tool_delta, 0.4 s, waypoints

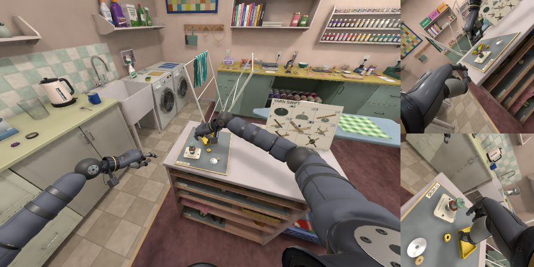R 14 517 555, 5 97 25, -94 -4 33, 30, tips 15 16 124, 15 78 126, 6 43 74, -10 41 65, -21 39 59. L -266 530 393, 22 94 27, -57 35 -74, 0, tips 33 -78 95, 29 -109 121, 6 -40 64, -9 -37 59, -22 -37 54. Base. Head -17 40. Camera 629, 0 64 77, 100 0 0

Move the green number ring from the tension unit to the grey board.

R513532473494480479499t499500500i500500500m500500499r500500500l500500500 L500500500500499500500t500499500i500500501m500500500r500500500l500499500 B500500501 E501500
